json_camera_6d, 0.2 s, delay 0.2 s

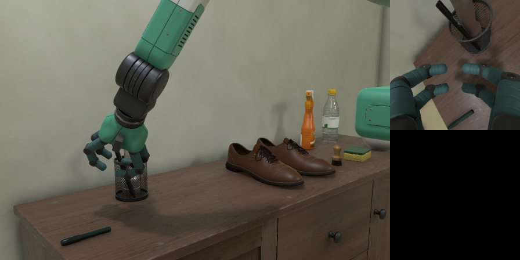R -180 81 842, -35 69 63, 92 37 10, 22, tips 19 -19 130, 18 19 131, -18 18 131, -18 -18 130. Camera 329, -1 -98 -17
{"arm": {"position": [-0.180, 0.081, 0.842], "rotation": [0.169, -0.615, 0.771, 0.923, 0.373, 0.096], "gripper": 0.022, "thumb": [0.019, -0.019, 0.130], "index": [0.018, 0.019, 0.131], "middle": [-0.018, 0.018, 0.131], "ring": [-0.018, -0.018, 0.130]}}

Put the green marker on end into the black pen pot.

{"arm": {"position": [-0.183, 0.103, 0.815], "rotation": [0.300, -0.329, 0.896, 0.858, 0.504, -0.102], "gripper": 0.022, "thumb": [0.019, -0.019, 0.130], "index": [0.018, 0.019, 0.131], "middle": [-0.018, 0.018, 0.131], "ring": [-0.018, -0.018, 0.130]}}
